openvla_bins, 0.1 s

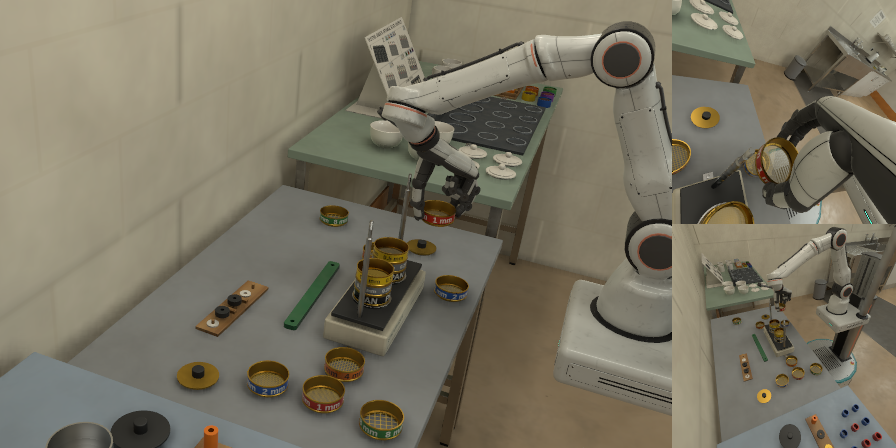R 231 -34 1697, -8 88 46, 90 -13 41, 73, tips 22 18 176, 34 113 178, 9 113 177, -14 60 80, -31 59 72. Base. Camera 1688, 9 -89 -45

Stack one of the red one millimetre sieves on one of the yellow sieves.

110 132 122 128 128 128 109 128 128 128 128 128 128 128 128 128 128 128 128 128 128 128 128 128 128
